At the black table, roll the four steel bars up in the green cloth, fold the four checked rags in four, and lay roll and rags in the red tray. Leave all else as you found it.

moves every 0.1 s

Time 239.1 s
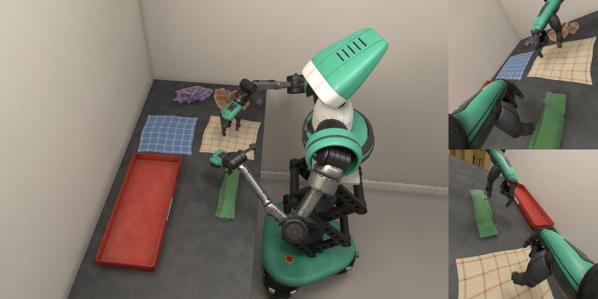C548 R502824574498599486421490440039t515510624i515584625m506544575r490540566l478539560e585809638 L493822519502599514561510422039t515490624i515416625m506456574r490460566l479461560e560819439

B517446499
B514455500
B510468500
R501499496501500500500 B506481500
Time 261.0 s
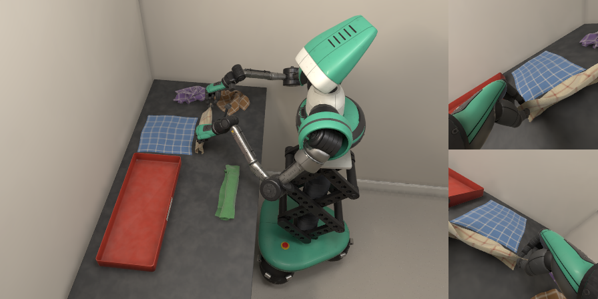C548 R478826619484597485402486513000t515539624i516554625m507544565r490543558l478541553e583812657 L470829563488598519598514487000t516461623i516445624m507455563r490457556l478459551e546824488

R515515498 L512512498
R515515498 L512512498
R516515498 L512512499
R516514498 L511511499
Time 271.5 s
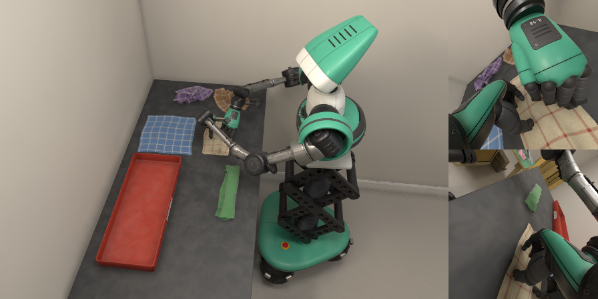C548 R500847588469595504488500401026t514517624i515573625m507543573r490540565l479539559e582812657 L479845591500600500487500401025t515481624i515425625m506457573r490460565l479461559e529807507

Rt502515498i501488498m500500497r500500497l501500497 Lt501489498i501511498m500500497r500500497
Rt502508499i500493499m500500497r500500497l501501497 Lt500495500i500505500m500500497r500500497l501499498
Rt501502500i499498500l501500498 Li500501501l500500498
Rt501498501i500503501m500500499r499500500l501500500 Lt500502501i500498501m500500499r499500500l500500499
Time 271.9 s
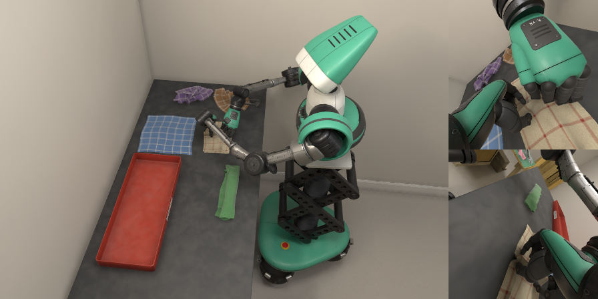C548 R500847588469595504488500401009t514529623i516563624m507543569r490540561l479539555e582812657 L479845591500600500487500401011t516472623i516435624m507457569r491460561l479460555e529807507

Rt501494501i500507501m500500502r500500502l500500502 Lt499505501i499495501m500500502r500500502l500500502
Rt501492502i499509502r500500504l500500502 Lt499507501i499493501r500500504l500500504
Rt501491501i499509501m499500502r500501503l500500502 Lt499507501i499492501m500500502r500500504
R500502501t501492501i499507501m499500502r500500502l500500502 Lt499506501i499493501m500500502
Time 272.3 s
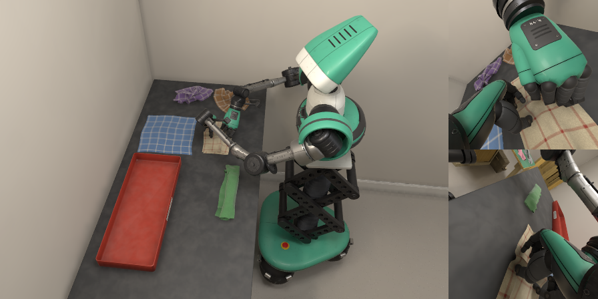C548 R500847588469595504488500401018t514524624i515571625m507543571r490540564l479539558e582812657 L479845591500600500487500401019t515477624i515430625m507457571r490460565l479461559e529807507

Ri499505501m500500502r500500502 Li500494501m500500502l500500501
Rt502495501m500500502l500500501 Lt500504500m500500502
Rt502500501i500499500m500500502 Lt500499500i500499500m500500502
Rt502505500i501495499m500500501 Lt501497500i500501500
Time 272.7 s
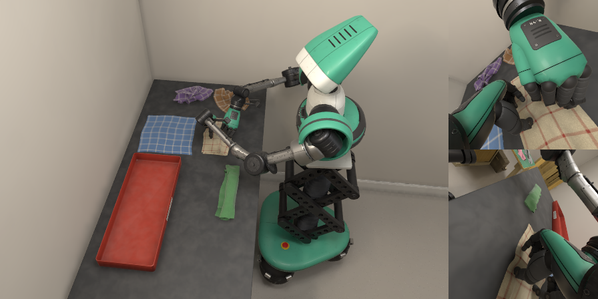C548 R500847588469595504488500401024t514520624i515575626m506543574r490540566l479539559e582812657 L479845591500600500487500401024t515481625i515427625m507457573r490460566l479461559e529807507

Rt502511498i502489498m500500498r500500497l500500498 Lt501492499i500506499m500499500r500500499l500500499
Rt502514497i501487497m500500497 Lt501487498i501511498m500500497r500500497l500500497
Rt502514497i501488497m500500497r500500497l501500497 Lt501483496i502516496l501500497
Rt502513497i501489497m500500497r500500497 Lt501482495i502517495m500500497r500500497
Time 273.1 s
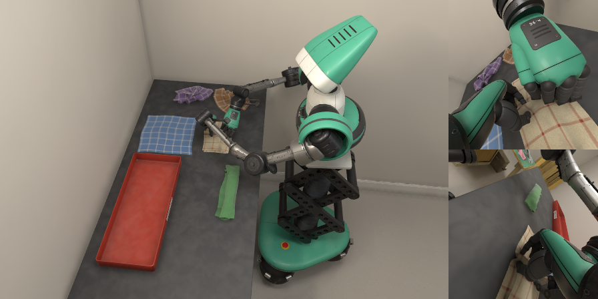C548 R500847588469595504488500401003t515534622i516560622m506543570r490540563l479539557e582812657 L479846591500600500487500401001t516465622i517440622m507457571r490460563l479461557e529807507

Rt502511497i501490497m500500497r500500497l501501498 Li501512497m500500497r500500497l501499498
Ri501493498m500500497r500500497l500500498 Lt500494499i500505500m500500497l501499498
Rt501505499i501495499m500500497r500500497l500500498 Lm500500497r500500497l500500498
Ri501496500m500500497l500500498 L500500500t500496500i500503500m500500497l500500498
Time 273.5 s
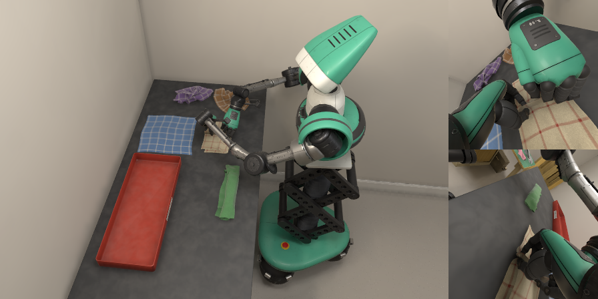C548 R500847588469595504488500401000t516539621i517556622m506543566r490540559l479539554e582812657 L479846591500600500487500401000t516461622i517445623m507457567r490460560l479460554e529807507

Rt501506499i501494499m500500497r500501498l500501498 Lt500497500i500502500m500500497r500499497l500500498
Rt501508498i501493498m500501498r500501498 Lt500499500i500500501m500500497l500499498
Rt501510497i501491497l500501499 Li500501500m500499498
Rt501510497i501491497m500501499r499501499l500501499 Lr499499499l500499499
Rm500501499r499501499 Lt500499500i500500501r499498499
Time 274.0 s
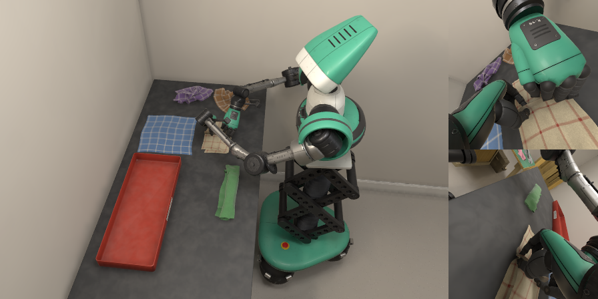C548 R500847588469595504488500401000t516539622i516555623m507545563r490542557l478541551e582812657 L479846591500600500487500401000t516462623i517445624m507456564r490458557l478459552e529807507

Rt501508498i501492498l500501499 Li500499501m500500501r500499500
Rt501506498i501494498r500501499 Lr500500501l500500501
Rt501505499i501496499 Lt500500501m500500502r500500502
Rt500503500i500498500 Li499497501m500500503r500500502l501501502
Rt500501500i500500501m500500501l500500501 Lt499501501m499500504r500501503l501501503
Rt500499500i500501500m500500502r500500502l501499502 Lr500501503l501501503
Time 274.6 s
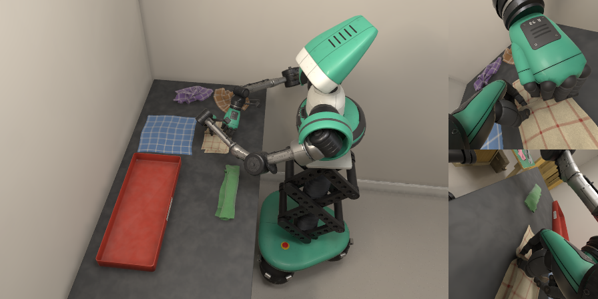C548 R500847588469595504488500401000t515539623i516556624m507545563r490542556l478542551e582812657 L479845591500600500487500401000t515462624i516444624m506456568r490459560l479460555e529807507

Rt500499500i500501500m500499503r500499503l501499503 Lm500500503r500501503
Rt500499501m500499504r500499504l501499503 Lm500500503l500501502
Rm500499504r500499503l500499503 Lt500501500r500500502
Rt500504499i500497499m500500503 Lt500497499i500503499
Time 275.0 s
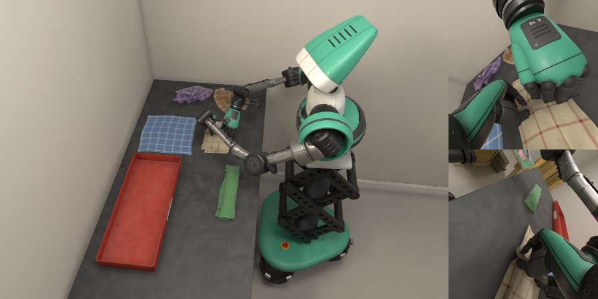C548 R500847588469595504488500401000t515538623i516556624m507543567r490541560l479540555e582812657 L479845591500600500487500401000t515462624i516444624m506456571r490459563l479461557e529807507

Rt501509497i501491497m500501500r500500499l500500499 Lt501492497i501507497m500500498r500500498l500499499
Rt502511496i502489496m500500497r500501498 Lt501489496i502510496m500500497l501499498
Ri502490497m500500497r500501497l501501498 Lm500500497r500500497l501499498
Rm500500497l501501498 Lm500500497r500500497l501499498
Rr500501498l500501498 Lm500500497l500500498
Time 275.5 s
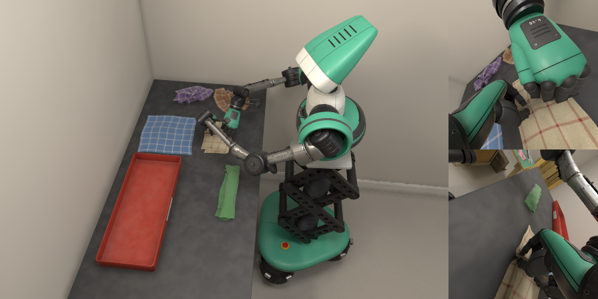C548 R500847588469595504488500401000t515539623i517555624m507544565r490542558l479541553e582812657 L479845591500600500487500401000t516461623i517445624m506456568r490459560l479459555e529807507

Rm500501498r500501498 Lm500500497r500499497l500500498
Ri501490496m500501498l500501499 Lm500500497l500500498
Ll500499498
Rl500500499 Lm500499498r499499499
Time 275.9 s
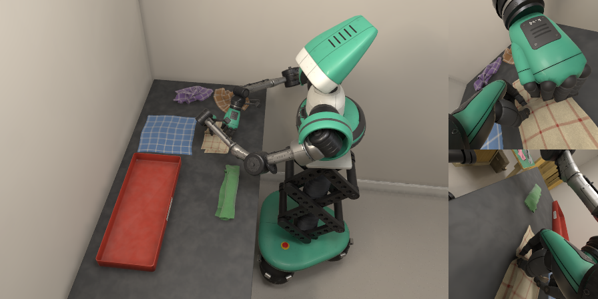C548 R500847588469595503488500401000t515539623i516555624m507545563r490543556l478542551e582812657 L479845591500600500487500401000t516461623i517445624m506456564r490458557l478459552e529807507

R500500501 L500499500
R500497501 L500497500r500499499
R500493501 L500493500r500499499
R500489500 L500489500
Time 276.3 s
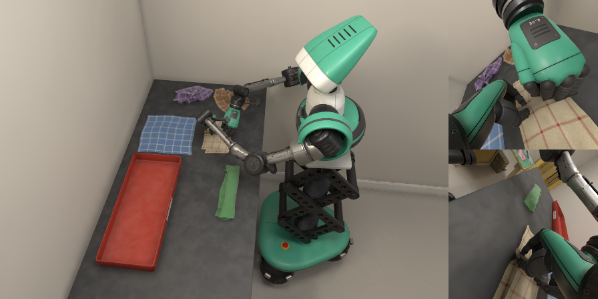C548 R500845588469595504488500401000t515539623i516555624m507545563r490543556l478542551e582812657 L479844591500600500487500401000t516461623i517445624m506455563r490457556l478458551e529807507

R500487499 L500486499
R499486498 L499485498
R498484497500500501500 L498484497501500501500
R497483495 L497483495
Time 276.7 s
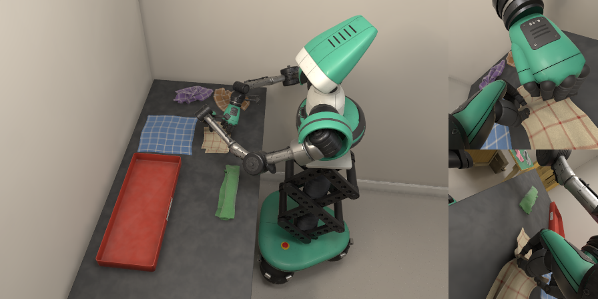C548 R499839587469595504488500401000t515539623i516555624m507545563r490543556l478542551e580811657 L479838590499600500487500401000t516461623i517445624m506455563r490457556l478458551e528806506

R496482493501500501500 L496482493500500502500
R495481492501500502500 L495481493500500503500
R496482492 L495482493
R497484494 L496484494500500502500
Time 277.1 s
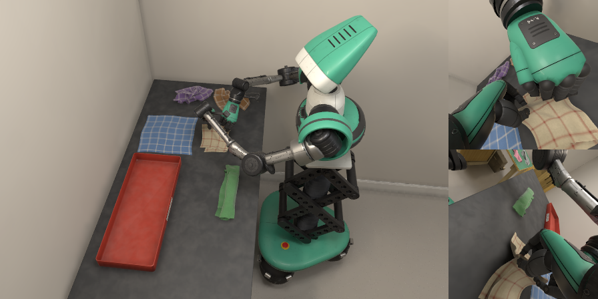C548 R498833585467594504487500401000t515539623i516555624m507545563r490543556l478542551e576810656 L477832588496600500487500401000t516461623i517445624m506455563r490457556l478458551e527804504

R497489495500500501500 L497489495
R498493497 L498494497500500501500
L499497498
hold
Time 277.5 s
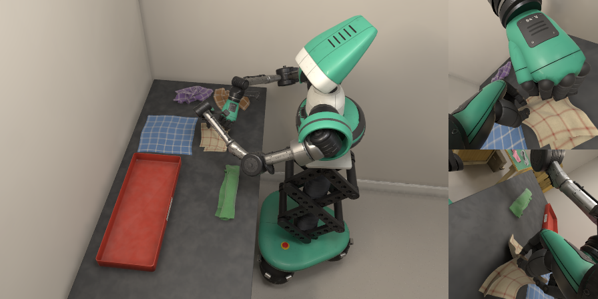C548 R497830583466594505487500401000t515539623i516555624m507545563r490543556l478542551e574810655 L476828586495600501487500401000t516461623i517445624m506455563r490457556l478458551e526803503

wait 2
R500498499 L500498499
R499494497 L499494498
R497489495500500501500 L497489495500500501500
R495485492 L495485493500500502500
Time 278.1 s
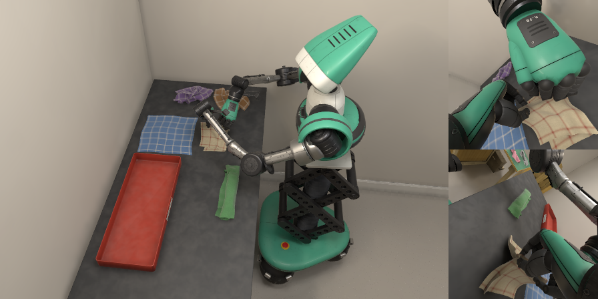C548 R496828582466594504487500401000t515539623i516555624m507545563r490543556l478542551e572810655 L476826585494600500487500401000t516461623i517445624m506455563r490457556l478458551e525802502

R494481490500500502500 L493481490501500503500
R493479489 L492478489
R492479487500500502500 L492479486500500502500
R492481486 L492481485500500502500
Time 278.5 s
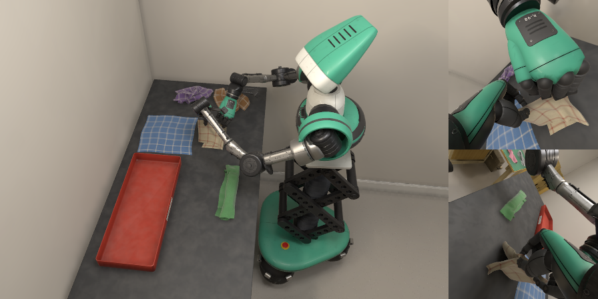C548 R493820578464593504487500401000t515539623i516555624m507545563r490543556l478542551e566808651 L473818581491600501487500401000t516460623i517445624m506455563r490457556l478458551e524800500

R492484482 L492485482
R493487478 L492488479
R492491475500500501500 L492491475
R492493474 L492493473
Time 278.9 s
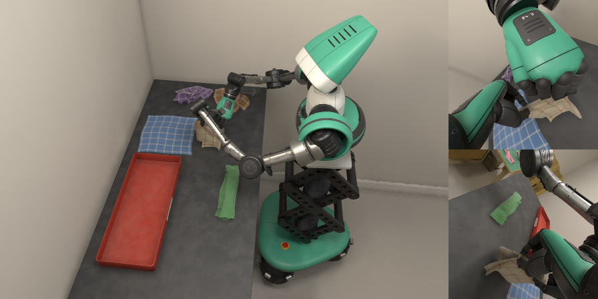C548 R490815570463593504487500401000t515539623i516554624m507545563r490543556l478542551e558807645 L470813573490599501487500401000t516460623i517445624m506455563r490457556l478458551e523798495

R492494473 L491494473
R492494473 L492494473
R493494475 L492494476
R494495478500500500500 L493495478
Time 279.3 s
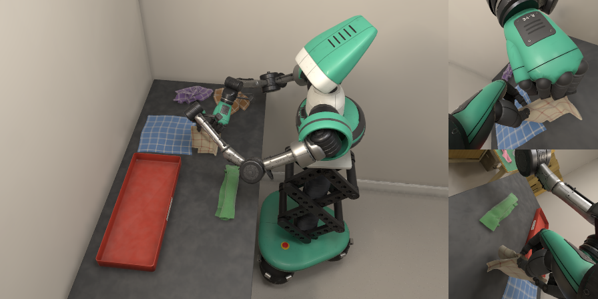C548 R487813559463593505487500401000t515539623i516554624m507545563r490543556l478542551e551806637 L466811562490599502487500401000t516460623i517445624m506455563r490457556l478458551e523797490

R496496484 L495497484
R497497490 L497498490
L499499496
R500499499
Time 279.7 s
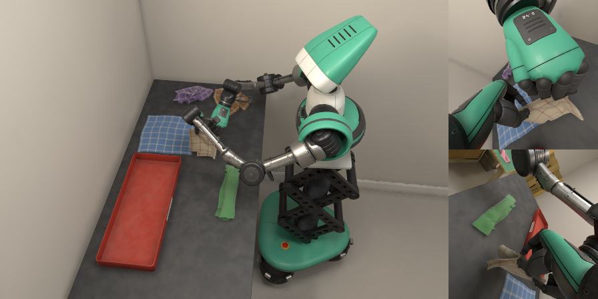C548 R485811554463593505487500401000t515539623i516554624m507545563r490543556l478542551e548805634 L465810557490599501487500401000t516460623i517445624m506455563r490457556l478458551e523797487

hold
hold
hold
hold
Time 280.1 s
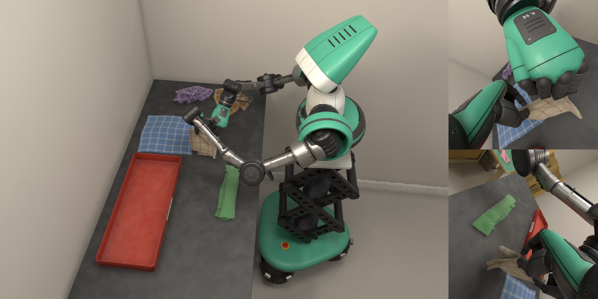C548 R485811554463593505487500401000t515539623i516554624m507545563r490543556l478542551e549805634 L465810557490599501487500401000t516460623i517445624m506455563r490457556l478458551e523797487

hold
hold
hold
hold
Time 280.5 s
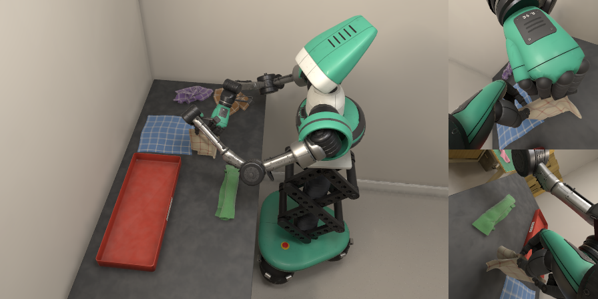C548 R485811555463593505487500401000t515539623i516554624m507545563r490543556l478542551e549805634 L465810557490599501487500401000t516460623i517445624m506455563r490457556l478458551e523797487

hold
hold
hold
hold
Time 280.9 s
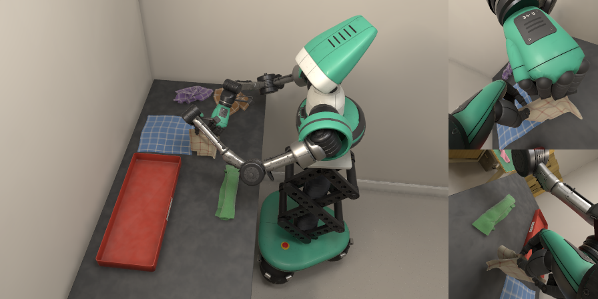C548 R485811555463593505487500401000t515539623i516554624m507545563r490543556l478542551e549805634 L465810557490599501487500401000t516460623i517445624m506455563r490457556l478458551e523797487

hold
hold
hold
R500500495 L499499495
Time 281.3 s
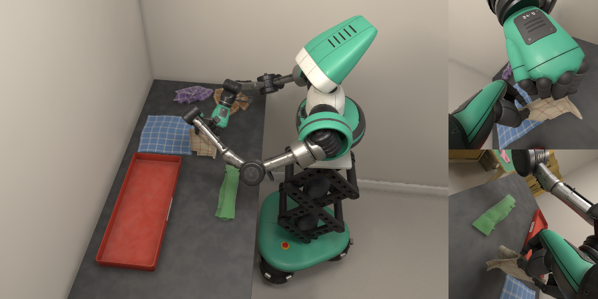C548 R485811555463593505487500401000t515539623i516554624m507545563r490543556l478542551e549805634 L465810557490599501487500401000t516460623i517445624m506455563r490457556l478458551e523797487

R499500489 L498499489
R498499479 L497500479
R497499471 L497500471
R496499466 L496500466
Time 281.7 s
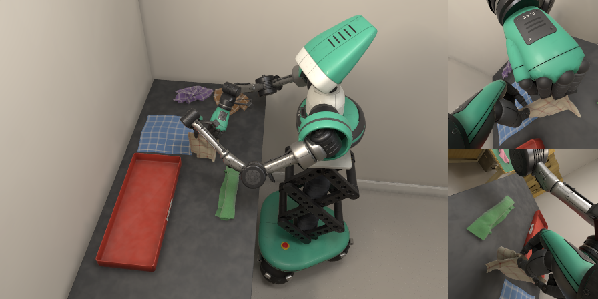C548 R484812548463593505487500401000t515539623i516554624m507545563r490543556l478542551e546805628 L464810550490599501487500401000t516460623i517445624m506455563r490457556l478458551e524797483

R496500464 L495500465e504498478
R496499464 L495500465
R496499464 L495499464
R495498465 L495499464
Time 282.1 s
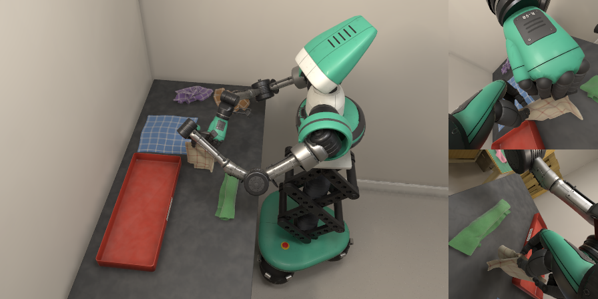C548 R482812533463593505487500401000t515539623i516554624m507545563r490543556l478542551e541803618 L462810536490599501487500401000t516460623i517445624m506455563r490457556l478458551e525797475

R496499464 L495500464
R496500464 L495500465
R496500464e492488475 L495500465
R496501468e491483481 L495501468
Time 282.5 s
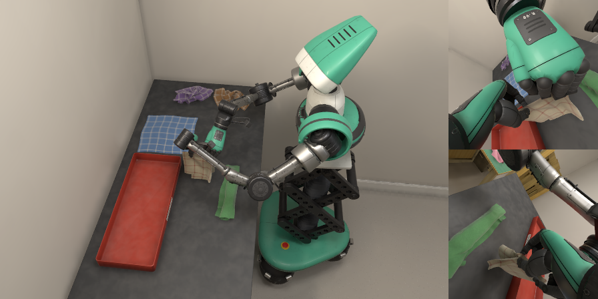C548 R480812519463593505487500401000t515539623i516555624m507545563r490543556l478542551e538799606 L460810522490599502487500401000t516460623i517445624m506455563r490457556l478458551e528796468

R497502472e491482486 L496503472
R498507482e495488493 L498507482
R500511492e498495500 L499511491
R500515501e499497509 L500515501
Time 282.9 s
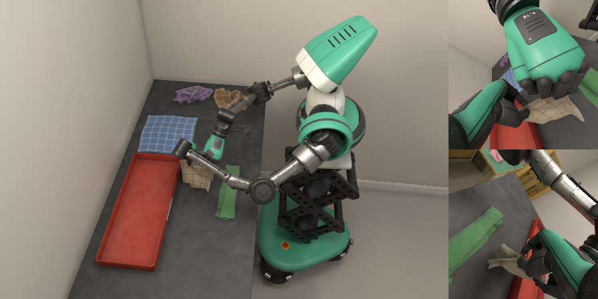C548 R479814511463593505487500401000t515539623i516555624m507545563r490543556l478542551e535794603 L459812514490599502487500401000t516460623i517445624m506455563r490457556l478458551e529796465

R501517506e498498513 L501517506
R501517509e500502514 L501517510
R502516512500500499500 L501516512500500499500
R502516513 L502516513
